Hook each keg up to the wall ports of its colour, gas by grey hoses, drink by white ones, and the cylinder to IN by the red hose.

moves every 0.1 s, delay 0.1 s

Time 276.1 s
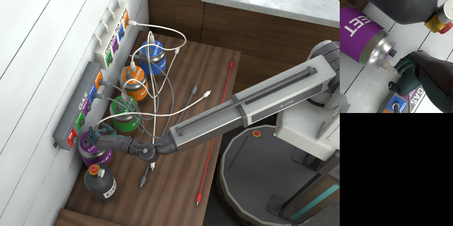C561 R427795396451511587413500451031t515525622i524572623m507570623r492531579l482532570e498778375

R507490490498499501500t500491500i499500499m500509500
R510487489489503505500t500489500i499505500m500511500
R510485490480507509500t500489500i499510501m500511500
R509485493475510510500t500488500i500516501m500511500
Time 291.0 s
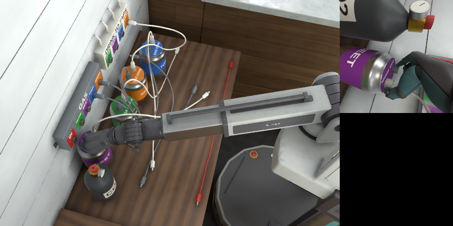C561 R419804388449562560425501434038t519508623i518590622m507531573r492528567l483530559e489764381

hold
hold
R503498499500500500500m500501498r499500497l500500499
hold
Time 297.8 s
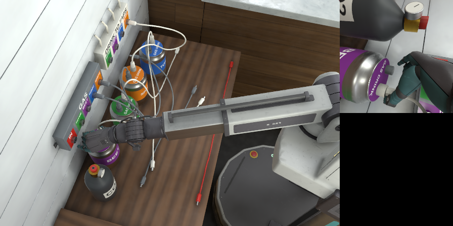C561 R420802389448561560425500434061t512492621i516600620m507536587r491532578l481533571e489763381

Rt507507501
Rt508507501
Rt509507501
Rt510508501
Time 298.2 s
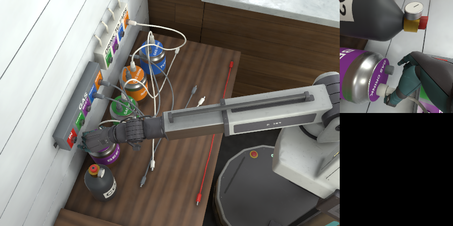C561 R420802389448561560425501434061t511492621i516600619m507536587r491532578l481533571e489763381

hold
Rt511508501
Rt512508501
Rt513508501
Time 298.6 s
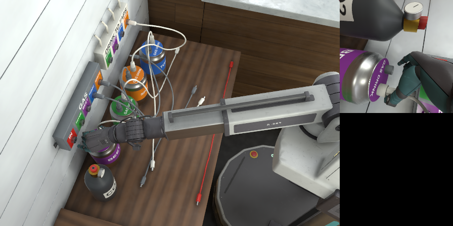C561 R420801389448561560425501434060t511493621i516600619m507536587r491532578l481533571e489763381

hold
Rt514509501
Rt515509501
Rt516509501
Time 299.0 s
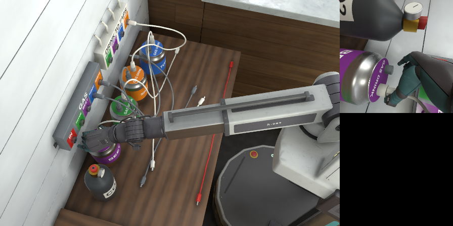C561 R420801389448561560425501434060t511493621i516600619m507536587r491532578l481533571e489762381

Rt517509501
hold
Rt518510501
Rt519510501
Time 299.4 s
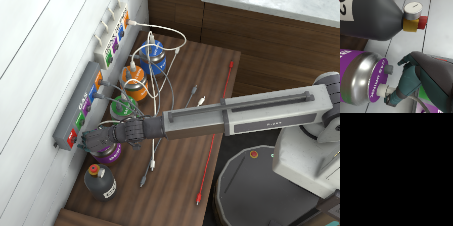C561 R420801389448561560425502434060t511493621i516600619m507536587r491532578l481533571e489762381

hold
Rt520511500
Rt521511500
Rt522511500
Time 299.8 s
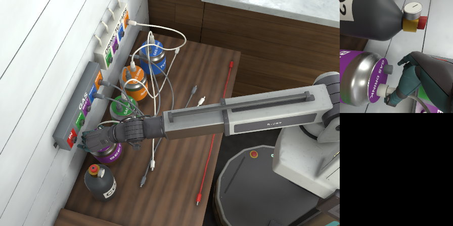C561 R420801389448561560425502434059t511494621i516600619m507536587r491532578l481533571e489762380

hold
Rt523510500
Rt524510500
hold
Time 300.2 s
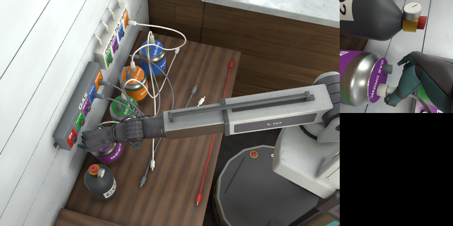C561 R420801389448561560425502434059t511494621i516600619m507536587r491532578l481533571e489762380

Rt525510500
hold
Rt526511500
hold
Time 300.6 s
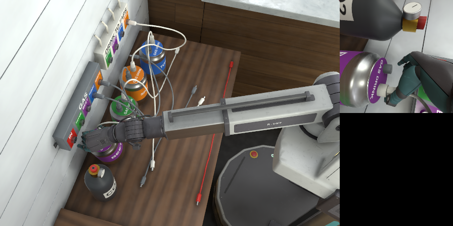C561 R420800389448561560425503434059t511494621i516600619m507536587r491532578l481533571e489762380

hold
hold
hold
Rt527511500
